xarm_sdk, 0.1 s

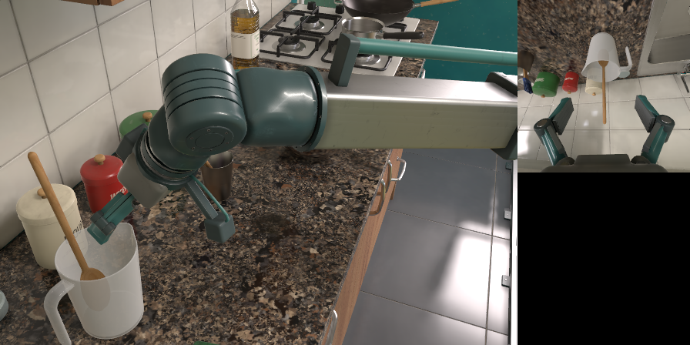R 772 685 279, 59 -4 -81, 3 100 -2, 96. Base. Camera 391 1015 680, 41 -70 -59, -86 -51 0
arm.set_servo_cartesian([771.7, 684.9, 278.6, -178.3, 35.9, 179.2])
arm.set_gripper_position(850)
base.move(0.0, 0.0, 0.0)

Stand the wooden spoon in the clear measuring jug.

finish()
